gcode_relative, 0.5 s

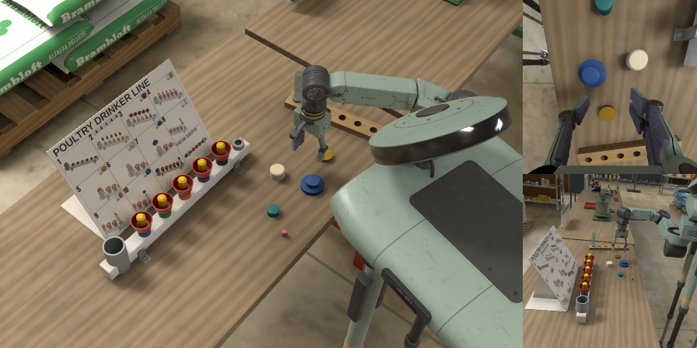R 564 -72 101, 0 1 -100, 96 27 0, 65. Base. Camera -322 718 1528, 50 -35 -79, -58 -82 0

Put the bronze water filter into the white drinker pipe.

G91 G1 X11.3 Y-65.5 Z-46.3
